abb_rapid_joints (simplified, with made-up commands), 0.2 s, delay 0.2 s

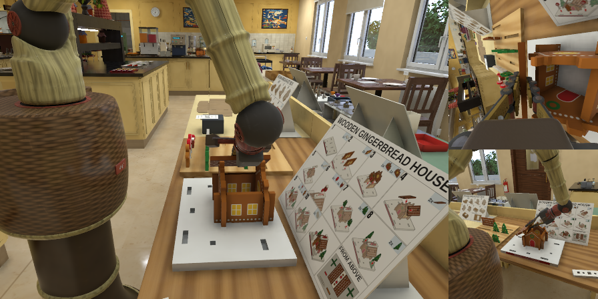R joints 22 43 31 79 46 72 -67, 549 -6 151, -16 80 -57, 12 -56 -82, 11. Torso joints 348. Base. Camera 594 -718 445, -12 93 -35, 99 13 1
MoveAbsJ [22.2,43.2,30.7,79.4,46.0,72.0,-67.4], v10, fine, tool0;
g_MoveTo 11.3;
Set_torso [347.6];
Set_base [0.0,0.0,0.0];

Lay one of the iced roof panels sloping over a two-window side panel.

MoveAbsJ [22.4,44.5,30.0,79.1,46.0,71.9,-67.7], v30, fine, tool0;
g_MoveTo 0.2;
Set_base [0.0,0.1,0.0];
